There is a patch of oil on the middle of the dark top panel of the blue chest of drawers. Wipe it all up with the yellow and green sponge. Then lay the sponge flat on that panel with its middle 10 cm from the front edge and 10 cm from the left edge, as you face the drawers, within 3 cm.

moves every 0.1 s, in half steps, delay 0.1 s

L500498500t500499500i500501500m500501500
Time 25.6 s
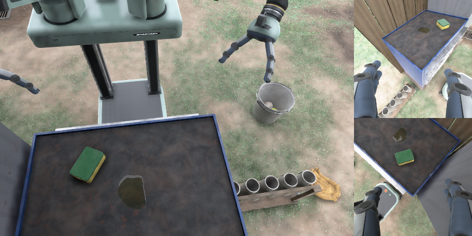C560 R402620327531590471440495420126t500425646i512574647m488574647e385575368 L558623368461565434424517562126t500575645i512426647m488426647e560590420

L496500493t500488500i500512500m500512500
L488504483500498500500i500512500m500512500
R499498499 L471512464501496501500t500489500i500511500m500511500
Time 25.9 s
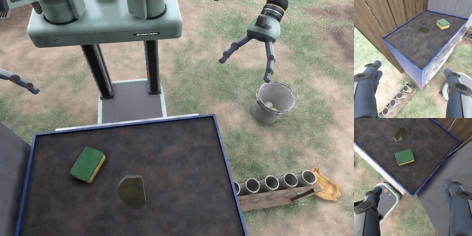C560 R402620327531590471440495420126t500425646i512574647m488574647e385575368 L558623368461565434424517562125t500572646i512429647m488429647e560590420

L450520443501494504500t500493499i500510499m500510499
L428526427501492504500t500494500i500504500m500504500
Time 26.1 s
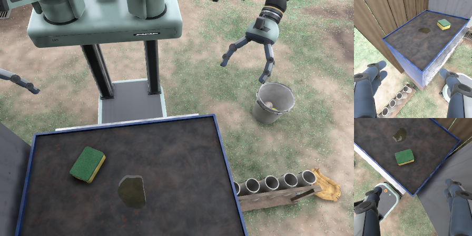C560 R402620327531590471440495420126t500425646i512574647m488574647e385575368 L556624366462565434423517561108t500563646i512438647m488438647e558590419

L414528419501490504500t500494500i500504500m500504500
L404528418501490504500t500502501i500503501m500503501
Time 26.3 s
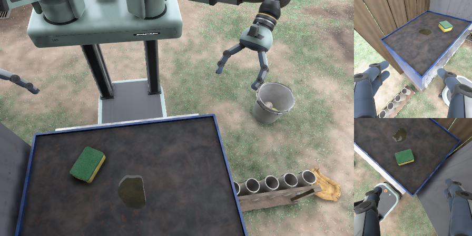C560 R402620327531590471440495420126t500425646i512574647m488574647e385575367 L551627360462565434421516560099t500559646i512443647m488443647e554592414

L399528418503490506500t500493502i500511501m500511501
L394528422503492506500t500498500i500502500m500502500
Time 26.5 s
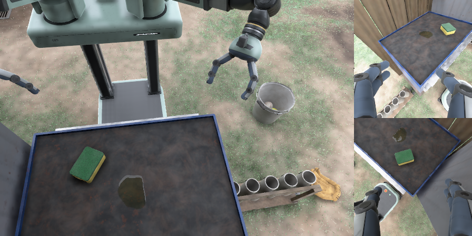C560 R402620327531590471440495420126t500425646i512574647m488574647e385575367 L543629352464565433419514558096t500557646i512444647m488444647e546595409

L392528425501492504500t500491500i500505500m500505500
L389526431501492504500t500502498i500497499m500497499
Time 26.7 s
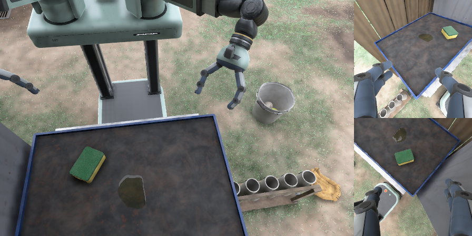C560 R402620327531590471440495420126t500425646i512574647m488574647e385575367 L534632345464565433418512556088t500555647i512450647m488450647e539597404

L386526433501490504500t500502499i500497499m500497499
L383526439501490504500
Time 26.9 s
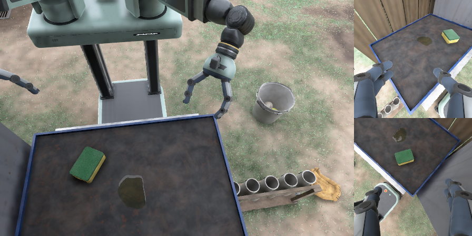C560 R402620327531590471440495420126t500425646i512574647m488574647e385575367 L524634339465565432416511554086t500552646i512449647m488449647e530599400

L382526443501492504500
L381526448501492504500i500499500m500499500
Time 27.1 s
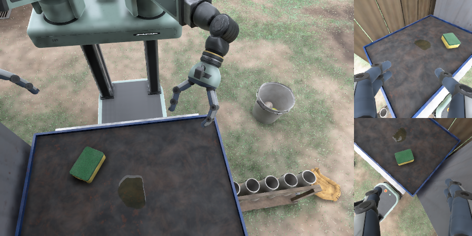C560 R402620327531590471440495420126t500425646i512574647m488574647e385575367 L514637333466565432415509551091t500555646i512447647m488447647e522601396

L378526450501492504500
L375526456501492504500
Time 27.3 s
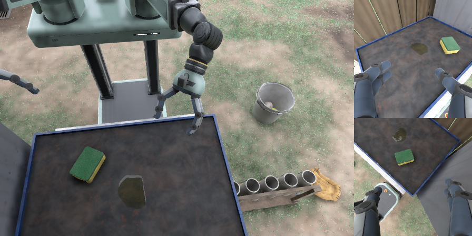C560 R402620327531590471440495420126t500425646i512574647m488574647e385575367 L504639328467565431413508549092t500555646i512446646m488446646e513603393

L374524460501492504500
L372526467501492504500
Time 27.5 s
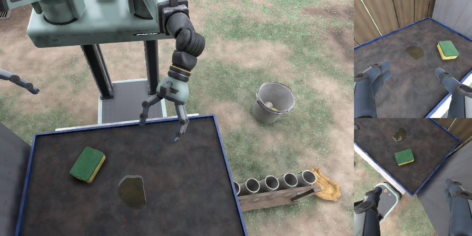C560 R402620327531590471440495420126t500425646i512574647m488574647e385575367 L493642324468565431412507547092t500555646i512446646m488446646e505604390

L371526472501492504500
L371526477501492504500
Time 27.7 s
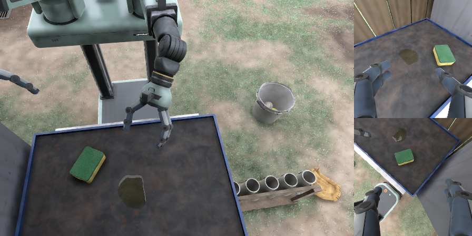C560 R402620327531590471440495420126t500425646i512574647m488574647e385575367 L482644321469565431411505545092t500555646i512446646m488446646e496606388

L371528480503492506500
L375528487503492506500
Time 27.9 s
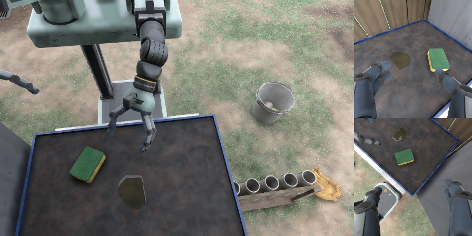C560 R402620327531590471440495420126t500425646i512574647m488574647e385575367 L471647318470565430409504542092t500555646i512446646m488446646e486608386

L383528491501492504500
L404524498501492504500
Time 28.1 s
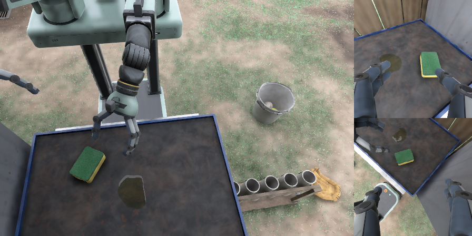C560 R402620327531590471440495420126t500425646i512574647m488574647e385575367 L460649317471565430408502540092t500555646i512446646m488446646e478610385

L429516504
L459510505500496503500
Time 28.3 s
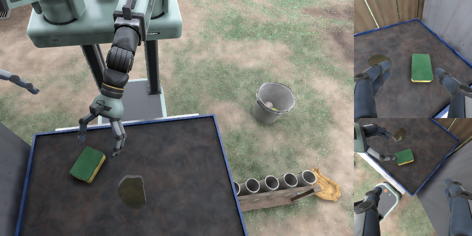C560 R402620327531590471440495420126t500425646i512574647m488574647e385575367 L450652316472565430407501538092t500555646i512446646m488446646e470612384

L480504503
hold
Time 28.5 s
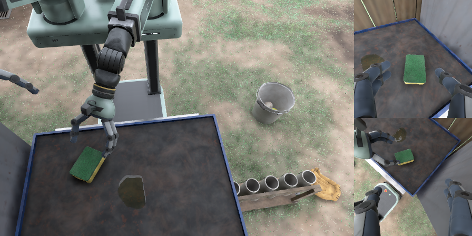C560 R402620327531590471440495420126t500425646i512574647m488574647e385575367 L446653317473565429407501536092t500555646i512446646m488446646e466613385

hold
hold
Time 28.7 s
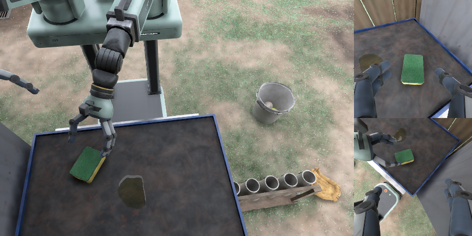C560 R402620327531590471440495420126t500425646i512574647m488574647e385575367 L445653317473565429407500536092t500555646i512446646m488446646e465613385

hold
hold
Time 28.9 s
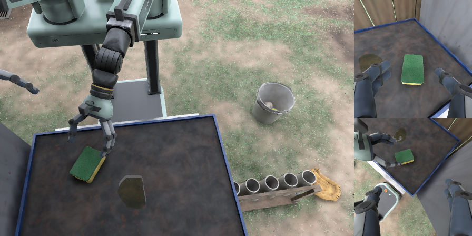C560 R402620327531590471440495420126t500425646i512574647m488574647e385575367 L445653317473565429407500536092t500555646i512446646m488446646e465613385

L503498500
hold
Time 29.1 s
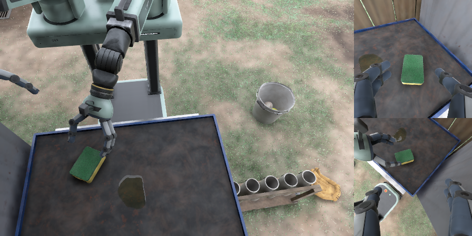C560 R402620327531590471440495420126t500425646i512574647m488574647e385575367 L445653317473565429407500536092t500555646i512446646m488446646e465613385

hold
hold
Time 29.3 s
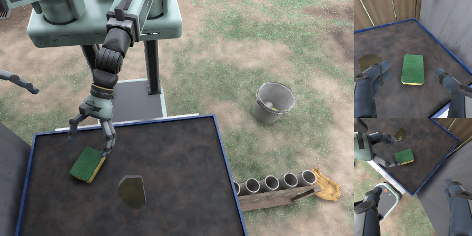C560 R402620327531590471440495420126t500425646i512574647m488574647e385575367 L445653317473565429407500536092t500555646i512446646m488446646e466613385

L500504497t500495500i500505500m500505500
L497514492
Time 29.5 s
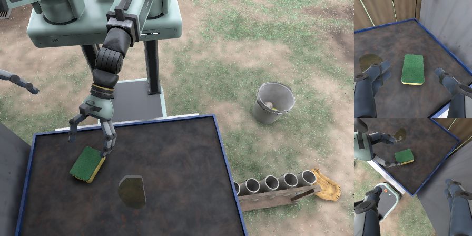C560 R402620327531590471440495420126t500425646i512574647m488574647e385575367 L445653317473565429407500536092t500555646i512446646m488446646e466613385

L494532483i500505500m500505500
L490548476500502500500t500498500i500504500m500504500
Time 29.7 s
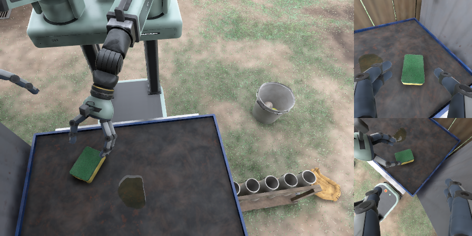C560 R402620327531590471440495420126t500425646i512574647m488574647e385575367 L445654316473565429407500536086t500552646i512449646m488449646e466614384

L490558470
L488558469t500498500
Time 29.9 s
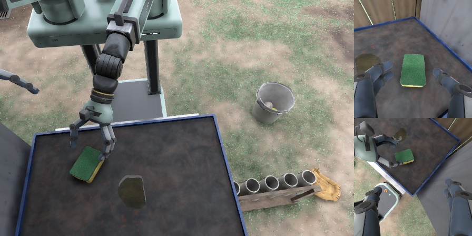C560 R402620327531590471440495420126t500425646i512574647m488574647e385575367 L444658315473565429407500536083t500551646i512451646m488451646e465617382

L491546475t500499500i500502500m500502500
L494534483t500493500i500507500m500507500
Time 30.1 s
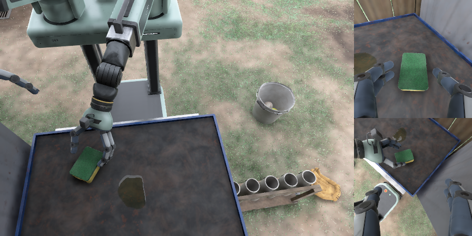C560 R402620327531590471440495420126t500425646i512574647m488574647e385575367 L443663312472565429407500537081t500550646i512452646m488452646e464621379

L497516492t500498500i500503500m500503500
Li500499500m500499500
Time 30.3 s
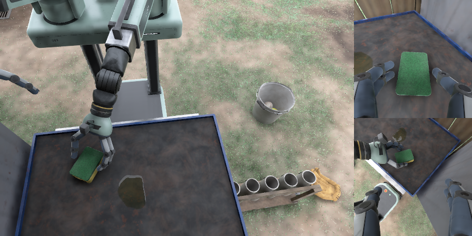C560 R402620327531590471440495420126t500425646i512574647m488574647e385575367 L442666310472565429407500537077t500548646i512454646m488454646e464624378

Lt500502500
Lt500496500i500505500m500505500
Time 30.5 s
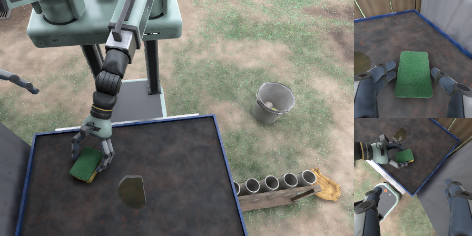C560 R402620327531590471440495420126t500425646i512574647m488574647e385575367 L442667310472565429407500537074t500547646i512456646m488456646e463624377

Lt500490500i500505500m500505500
Lt500490500i500505500m500505500
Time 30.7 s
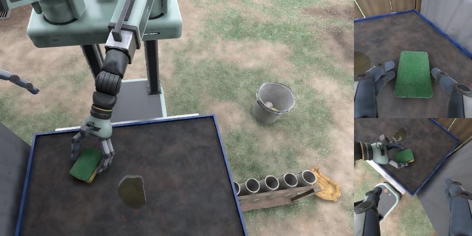C560 R402620327531590471440495420126t500425646i512574647m488574647e385575367 L442667310472565429407500537075t500547646i512455646m488455646e463624377

Lt500495500i500505500m500505500
Lt500497500i500505500m500505500
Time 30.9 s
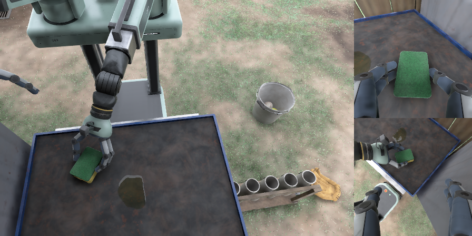C560 R402620327531590471440495420126t500425646i512574647m488574647e385575367 L442667310472565429407500537064t500540646i512459646m488459646e463624377

Lt500496499i500503500m500503500
Lt500486497i500509499m500510499
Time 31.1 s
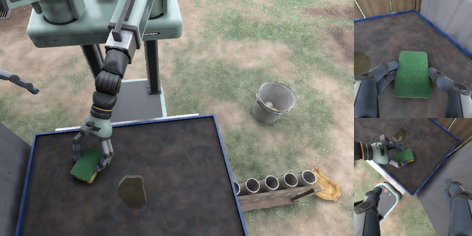C560 R402620327531590471440495420126t500425646i512574647m488574647e385575367 L442667310472565429407500537060t500539646i512462646m488461647e463624377

Lt500477494i500515497m500516497
Lt500481496i500514498
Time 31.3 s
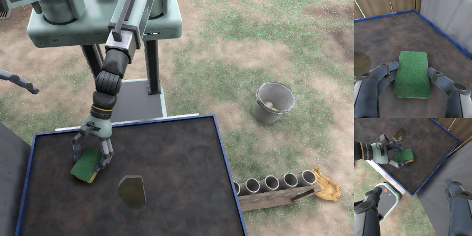C560 R402620327531590471440495420126t500425646i512574647m488574647e385575367 L442667310472565429407500537055t500535645i512463646m488462646e463624377

Lt500488498i500509499m500511499
Lt500495500i500505500m500508500
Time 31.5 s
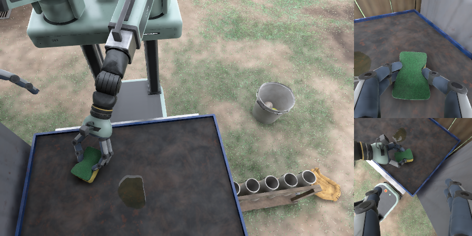C560 R402620327531590471440495420126t500425646i512574647m488574647e385575367 L442667310472565429407500537038t500525643i512471645m488468645e463624377

Lt500498500i500502500m500506500
Lt500498501i500501501m500505500
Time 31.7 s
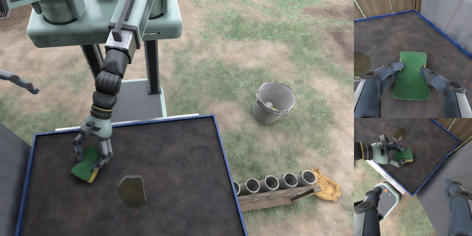C560 R402620327531590471440495420126t500425646i512574647m488574647e385575367 L442667310472565429407500537036t500524644i512473645m488469646e463624377

L500500500t500499501m500504500
Lt500499500i500500501m500503500
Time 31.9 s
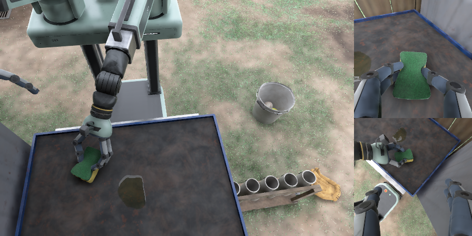C560 R402620327531590471440495420126t500425646i512574647m488574647e385575367 L442667310472565429407500537038t500526645i512472646m488469646e463624377

Li500501500
L501498499t500498500i500501500m500503500
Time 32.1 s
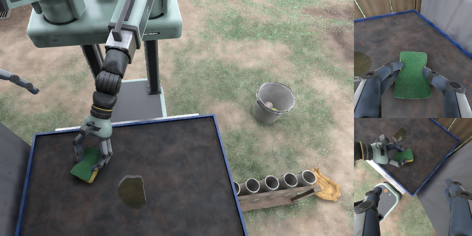C560 R402620327531590471440495420126t500425646i512574647m488574647e385575367 L442667310472565429407500537041t500528646i512471647m488468647e463624377

L507492496
L517482488t500498500i500501500
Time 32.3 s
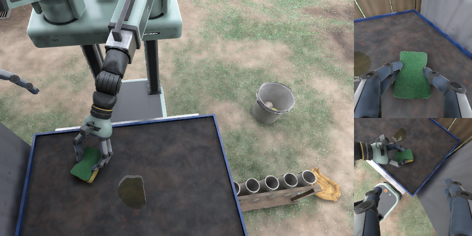C560 R402620327531590471440495420126t500425646i512574647m488574647e385575367 L442667310472565429407500537043t500529646i512470647m488468647e463624377

L535468478
L555460467m500503499
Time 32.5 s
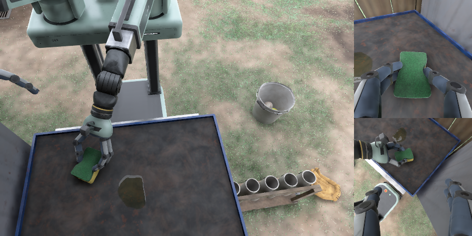C560 R402620327531590471440495420126t500425646i512574647m488574647e385575367 L443666309472565429407500537044t500530646i512470647m488468647e464623377

L577466455500496500500
L593480445499492501500
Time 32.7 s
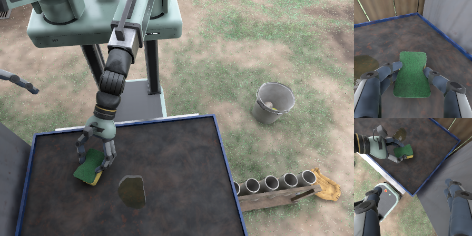C560 R402620327531590471440495420126t500425646i512574647m488574647e385575367 L447663306472565429407500537045t500530646i512470647m488467647e467621374

L601492439499490501500
L605500438497490500500
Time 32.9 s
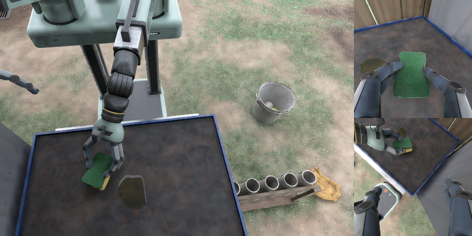C560 R402620327531590471440495420126t500425646i512574647m488574647e385575367 L455661302473565429406500535045t500530646i512470647m488467647e473619370

L605504438497490500500
L605506438499490499500
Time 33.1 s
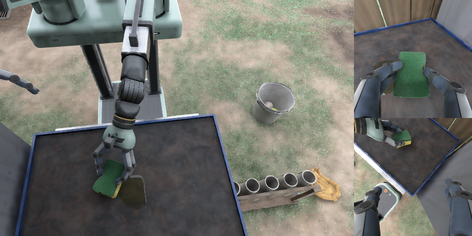C560 R402620327531590471440495420126t500425646i512574647m488574647e385575367 L464661296475564428405500532045t500530646i512470647m488467647e479620365

L598506442500490500500
L589504450500490500500
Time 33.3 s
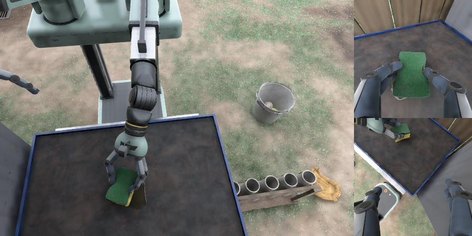C560 R402620327531590471440495420126t500425646i512574647m488574647e385575367 L473662291477564427405500530045t500530646i512470647m488467647e485620361

L567502462
L545502474497494500500
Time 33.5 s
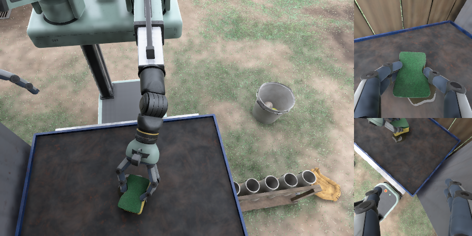C560 R402620327531590471440495420126t500425646i512574647m488574647e385575367 L481662286479564426404500527045t500530646i512470647m488467647e491621356

L524500487
hold
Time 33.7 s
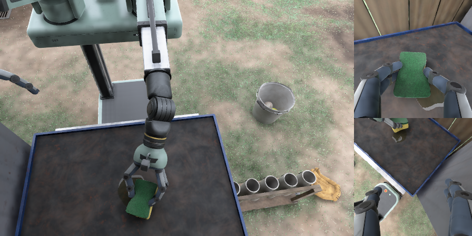C560 R402620327531590471440495420126t500425646i512574647m488574647e385575367 L486662284480564426403500525045t500530646i512470647m488467647e495621354

hold
hold
